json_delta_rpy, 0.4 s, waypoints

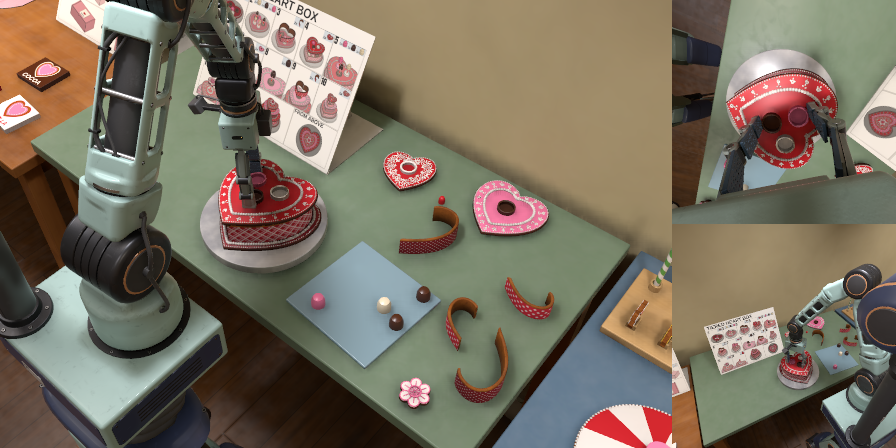R 387 131 107, 1 -2 -100, 80 60 -1, 79. Base. Camera -253 -627 1074, 51 44 -74, 65 -76 -1

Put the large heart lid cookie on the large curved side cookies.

{"arm": {"position": {"x": 0.4, "y": 0.3, "z": -5.2}, "rotation": {"roll": 0.0, "pitch": -0.1, "yaw": 0.0}, "grip": 0.66}, "base": {"forward": 0.0, "left": 0.1, "turn_left": 0.0}}
